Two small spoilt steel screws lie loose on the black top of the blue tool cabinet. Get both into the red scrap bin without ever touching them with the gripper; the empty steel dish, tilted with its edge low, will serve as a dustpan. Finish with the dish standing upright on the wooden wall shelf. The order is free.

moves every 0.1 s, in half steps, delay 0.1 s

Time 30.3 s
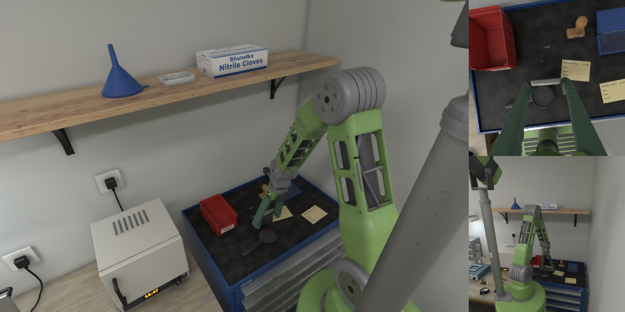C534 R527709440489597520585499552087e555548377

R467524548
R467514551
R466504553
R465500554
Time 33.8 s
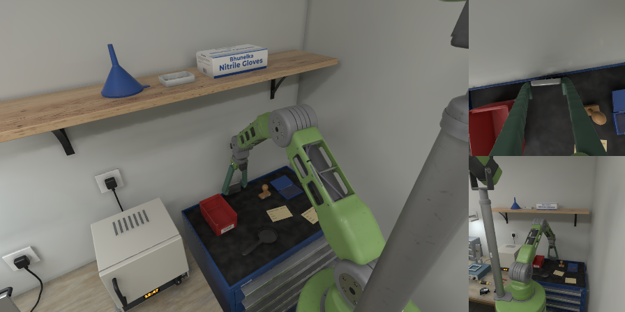C534 R495714497486596524586500550087e540578406

R511502512506498503500
R508502510507498504500
R499502507509498505500
R492502500509498505500
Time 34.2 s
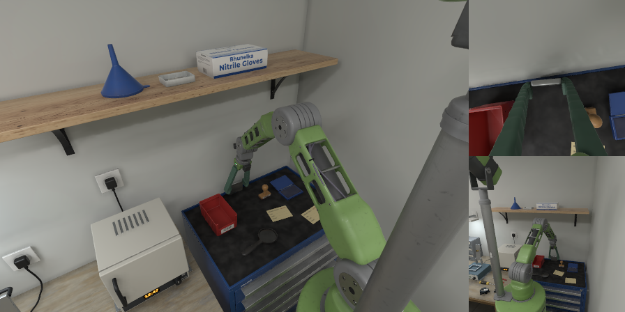C534 R497714499483594529586500552087e542576405

R487502496509498505500
R487500499510498507500
R489500498507500507500
R490500496506500505500
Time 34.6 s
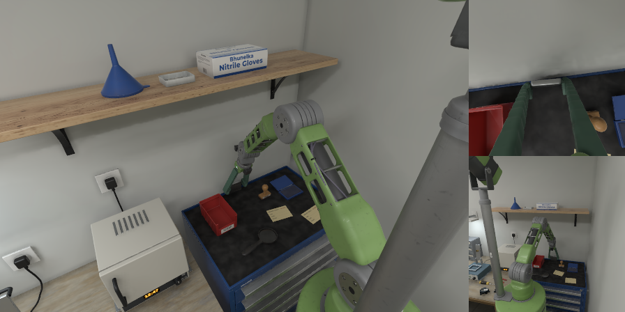C534 R495714499478591535585500553087e542574404

hold
R497500500501500501500
hold
hold
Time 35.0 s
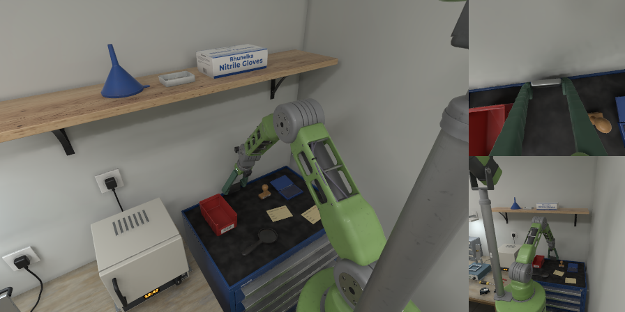C534 R494714498477590537585500553087e542573403

R500498500501500501500
R501496499504500504500
R503490497506502503500
R505484494
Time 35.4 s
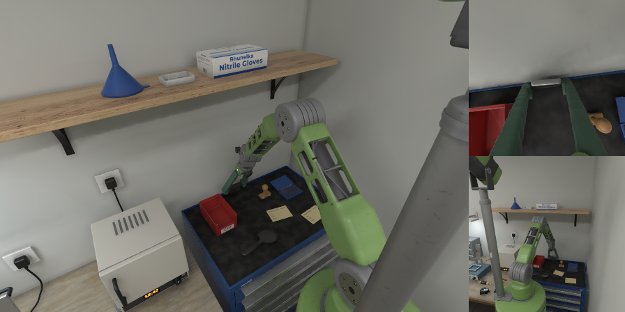C534 R494713498475588540585500552087e542572402

R507474490500500500500
R508462485499498499500
R504450477499492499500
R498442469497484500500
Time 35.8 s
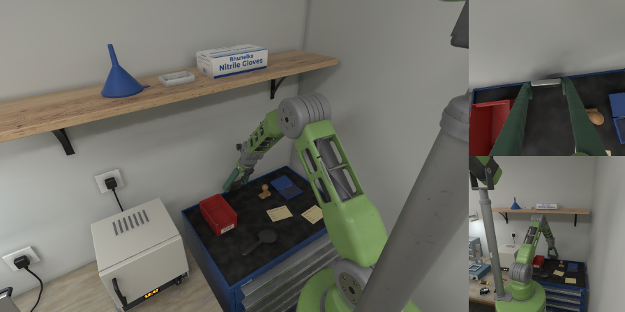C534 R495705495475588539584499555087e545566397

R496430459497476500500
R495422452499472499500
R486440444499468499500
R478468440497466500500
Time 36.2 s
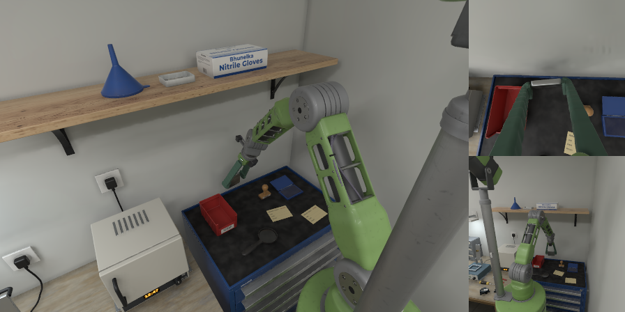C534 R493690484468589533571499571087e550556388

R473490443497464500500
R471500442499464501500
R471502439499466501500
R471502439500466500500
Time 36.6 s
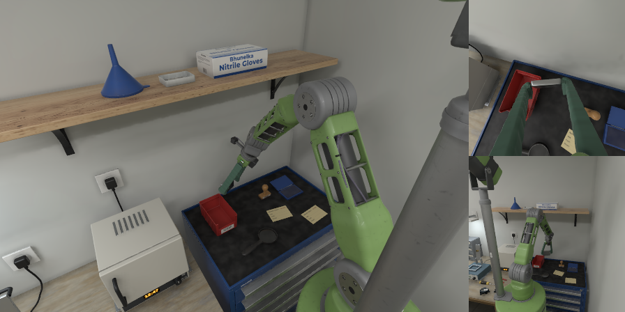C534 R487689471460589523550500587087e550553384

R471502442500466500500
R473504443497468500500
R478504453497472500500
R482502463500476500500
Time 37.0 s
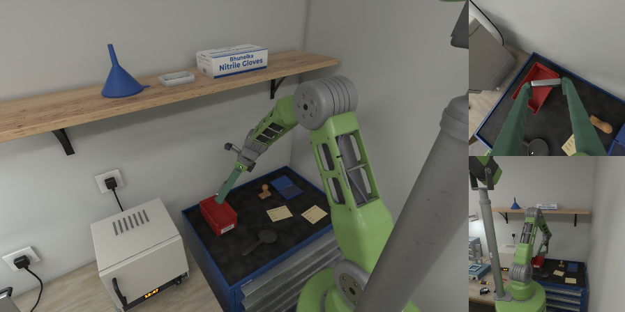C534 R481689459456589513528500596087e549552383

R486502471500482500500
R489500479499488501500
R494500489499494501500
hold
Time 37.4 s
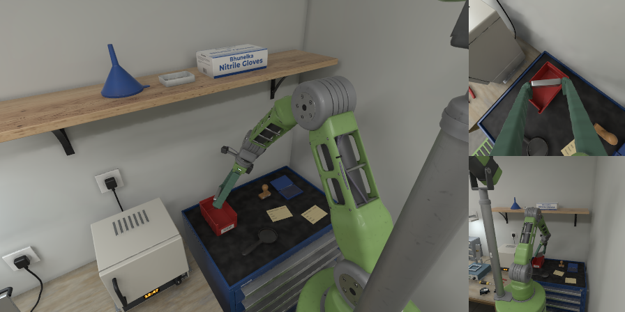C534 R479690454455589508518500598087e549552382

hold
hold
R497508500500496494500
R494516500499492489500
R490524502498488482500
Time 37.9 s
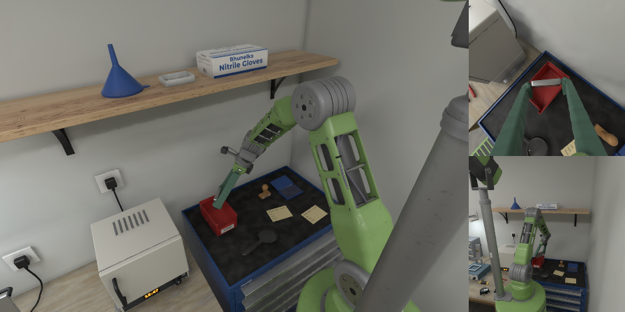C534 R479691454457590507516500599087e547554383

R487528502499486477500
R486530504499486475500
R485526502499486472500
R486516501500488470500
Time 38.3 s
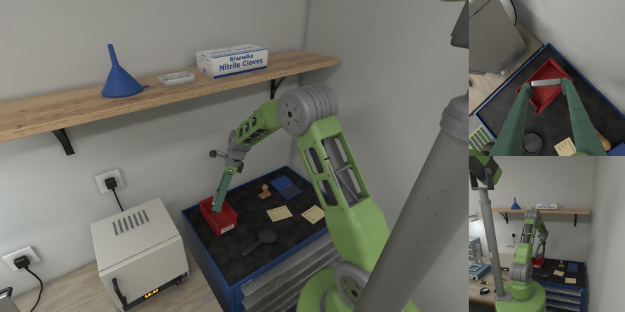C534 R476697454474596501505500600087e537561388

R487506499501492469500
R487502499503494467500
R487502499503494467500
R489504501500494470500
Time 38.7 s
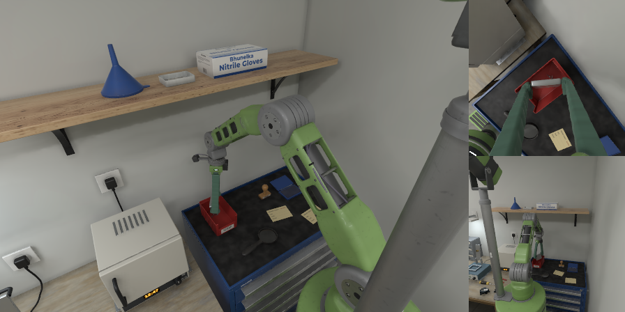C534 R473698454498600501498499600087e526569389

R490502499501494474500
R492502500502494480500
R493500499501496484500
R497502500500498492500
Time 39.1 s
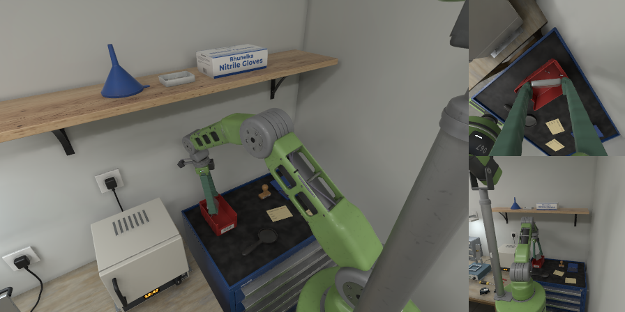C534 R471699455516599501494500600087e517577390

hold
hold
R499498499500500500500
hold
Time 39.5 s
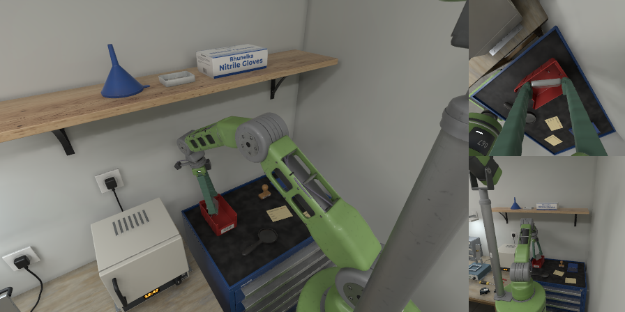C534 R471699455519598501494500600087e516578390

hold
R504490501500496506500
R509476502498494511500
R516460503497492519500
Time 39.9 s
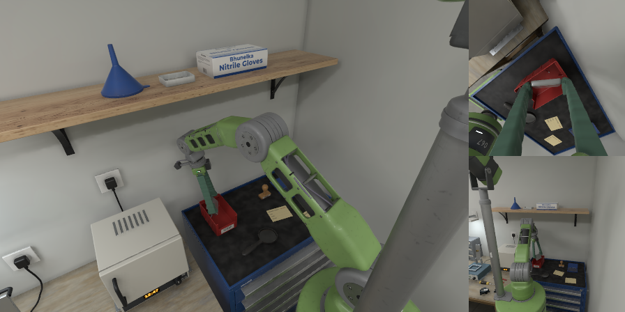C534 R471697455516599502492500600087e519575389

R523454507497488524500
R537456509494486527500
R553466510493486529500
R573484515493486529500
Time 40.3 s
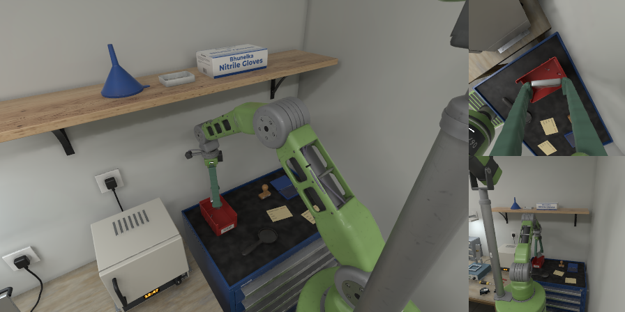C534 R478688456498600499482500598087e534562387

R587496517493486526500
R593504516493486526500
R591514515491486525500
R584532514493488520500
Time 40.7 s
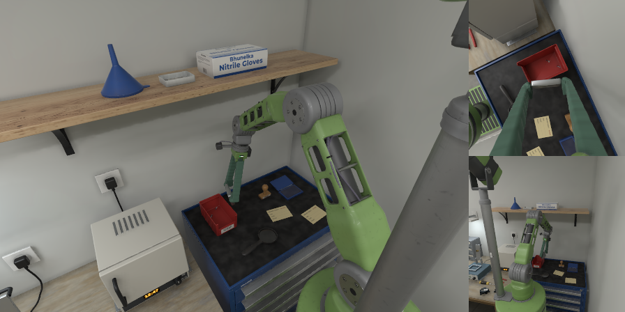C534 R497688460476597493472500596087e551558391

R576550512495490517500
R568562508495492514500
R564560507496494513500
R554556506496496510500
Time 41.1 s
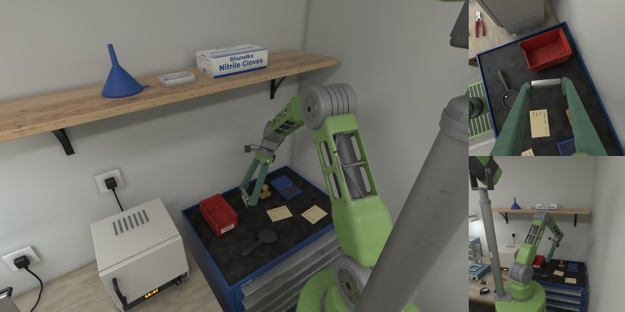C534 R513699462464592486465501594087e561564401

R543550503496496510500
R530542503
R520538502499498504500
R508532500
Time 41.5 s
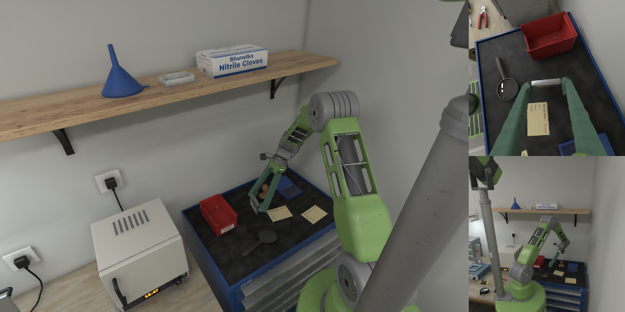C534 R522710463458589483463500593087e566570408

R503524500500500503520
R500512500
hold
hold
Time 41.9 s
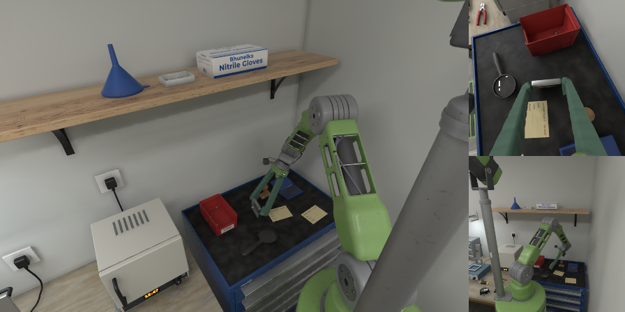C534 R523714463456588483463500593087e567572409

hold
hold
hold
hold
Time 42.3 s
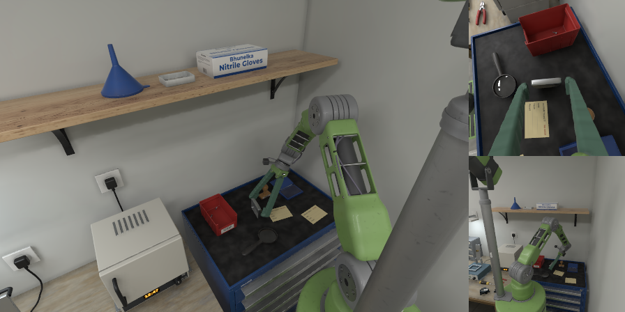C534 R523714463456588483463500593107e566572409

hold
R499502499503500494500
R499504499504500487500
R496504499507500480500
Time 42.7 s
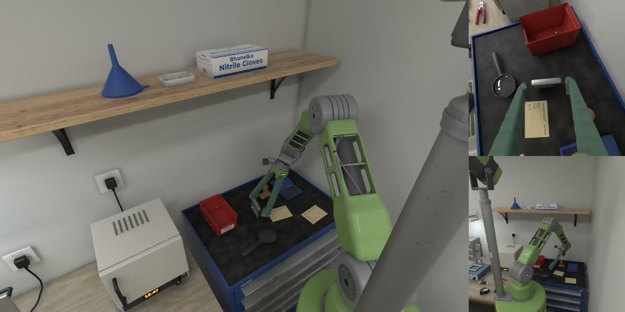C534 R522714462459590484463500593107e564571408

R497504500511500473500
R496504499512500468500
R494504497514500467500
R496504499514500467500
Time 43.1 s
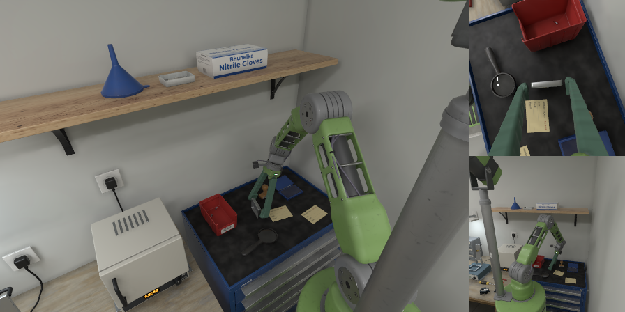C534 R522715462479597491463500593107e555567402

R497504497512500465500
R497504497512500465500
R496504499514500467500
R496504499514500467500
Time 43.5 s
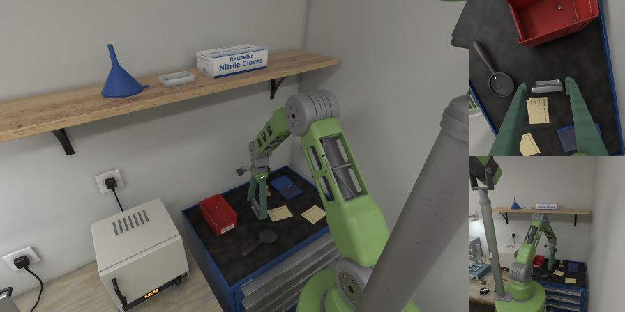C534 R521716462504600501463500593107e544566397

R496504499514500467500
R496504499514500467500
R496504499514500467500
R496504499514500467500
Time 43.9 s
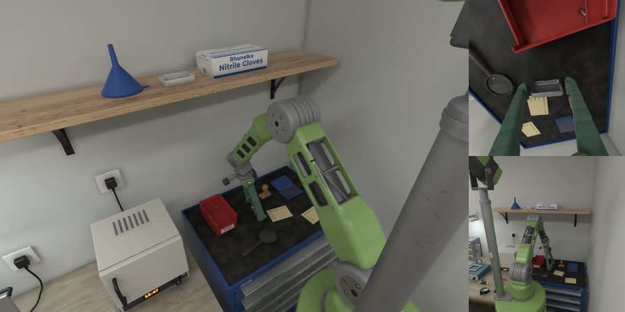C534 R520717462529595511463500593107e531570395

R497504497514500467500
R496502499514500467500
R496502499514500467500
R496502499513500471500
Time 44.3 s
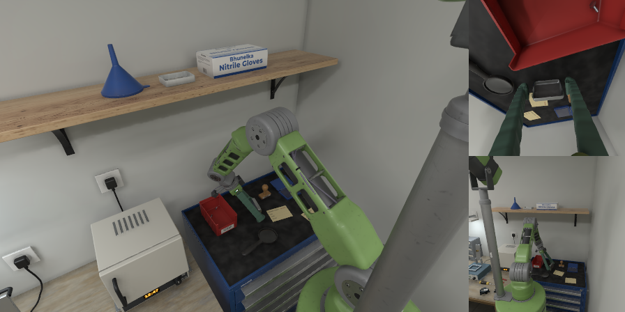C534 R519717461551583520463500593107e518580394

R497502497510500477500
R499500499508500483500
R500500500505500486500
hold
